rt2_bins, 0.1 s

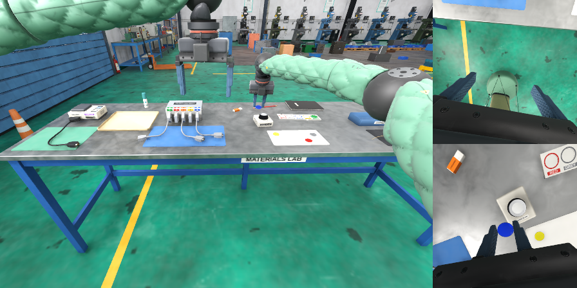R 1085 -81 121, 20 0 -98, 0 -100 0, 31. L 633 106 322, 0 0 -100, 0 -100 0, 110. Camera 153 14 471, 83 11 -54, 13 -99 0

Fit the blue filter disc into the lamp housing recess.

0 134 132 126 129 127 128 194 128 128 128 128 128 128 0
